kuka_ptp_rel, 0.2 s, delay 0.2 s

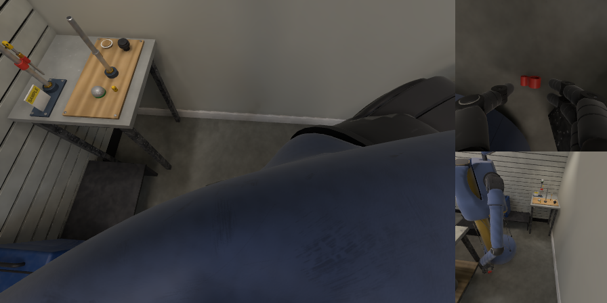R joints -11 33 -112 60 27 -31 -85, -246 -317 71, 1 0 -100, -100 -1 -1, 64, tips 0 -44 177, 15 42 178, -15 43 178. Torso joints 638. Base. Head -26 69. Camera 99 -30 1428, 33 -15 -93, -44 -90 0

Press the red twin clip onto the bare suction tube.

PTP_REL {A1 -0.01, A2 -0.22, A3 0.10, A4 -0.46, A5 -0.20, A6 0.22, A7 0.14}
GRIP(64.0)
